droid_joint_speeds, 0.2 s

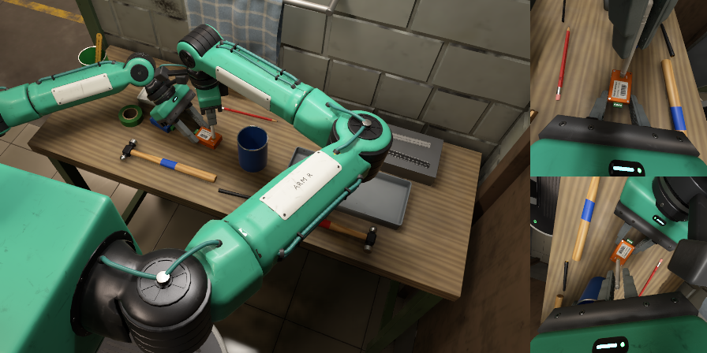R joints 81 29 -86 100 82 -92 -50, 568 -81 103, -1 0 -100, 86 52 -1, 16. L joints 52 24 -64 89 87 -67 -50, 575 -35 17, -12 -66 -74, -98 18 0, 39. Torso joints 604. Base. Camera -38 -409 911, 51 16 -85, 31 -95 1

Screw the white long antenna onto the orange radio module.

[0.02, 0.01, -0.03, 0.01, 0.02, 0.04, -2.07, 0.86, 0.00, 0.00, 0.00, 0.00, 0.00, 0.00, 0.00, 0.74, 0.000, 0.000, 0.000, 0.00]
